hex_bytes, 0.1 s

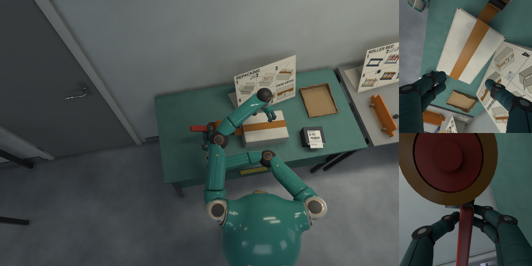R 7 1417 627, -11 1 99, -28 96 -4, 16, tips 0 -16 145, 12 18 147, -12 15 146. L 331 1309 670, 24 97 10, -52 5 85, 69, tips 0 44 146, 12 -42 147, -12 -43 146. Base. Camera 1595, -3 92 39, 100 3 0

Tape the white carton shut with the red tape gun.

800800800800800800FE08008008008008008008008008008BE8637567F482480272D800800800800800800800800800800800800
